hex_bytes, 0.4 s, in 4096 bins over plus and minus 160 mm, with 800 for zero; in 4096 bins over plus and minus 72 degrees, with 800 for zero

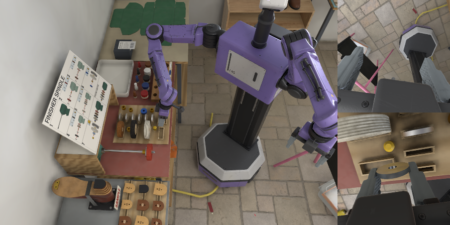R -88 1274 841, -22 97 -10, 6 11 99, 47. L 420 854 423, 0 100 0, -73 0 69, 94. Camera 1347, -3 82 57, 100 4 0

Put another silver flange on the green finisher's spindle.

7263637DA91E7FD8429F2800800800800800800000
